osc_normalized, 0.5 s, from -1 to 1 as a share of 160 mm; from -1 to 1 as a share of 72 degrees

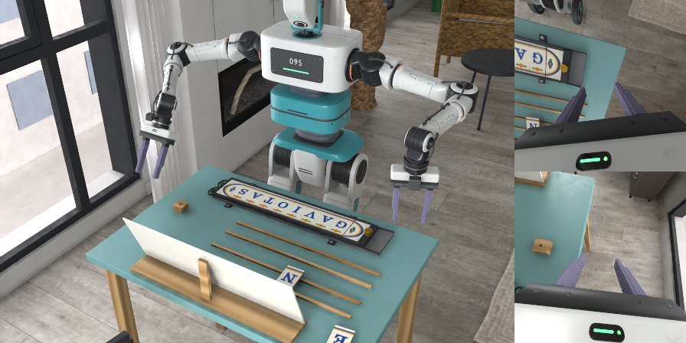R 517 -401 79, 56 -1 -83, 0 -100 1, 70. L 396 520 139, 0 0 -100, -37 93 0, 70. Base. Camera 1783 928 1168, -71 -48 -52, -54 84 -4

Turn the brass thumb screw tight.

[0.000, 0.000, 0.000, 0.000, 0.000, 0.000, -0.10, 0.005, 0.017, 0.008, -0.001, 0.000, 0.008, -0.10, 0.000, 0.000, 0.000]
